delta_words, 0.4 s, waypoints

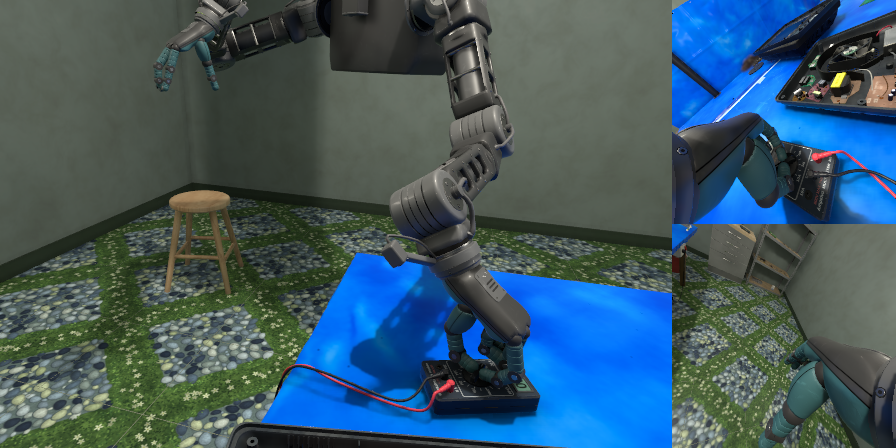R -329 57 997, 0 100 0, -77 0 -63, 96, tips 15 -12 123, 21 106 124, 4 106 125, -13 107 122. L 192 355 416, -1 100 0, -79 -1 61, 0, tips 18 -36 106, 21 -53 107, 7 -44 63, -10 -42 56. Base. Camera 380, 1 36 93, 100 -4 0

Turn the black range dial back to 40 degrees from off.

R away 1 L left 1 down 2 away 2 ccw 19 open 1t501490495i500509495m500500500r500501500 B500500500
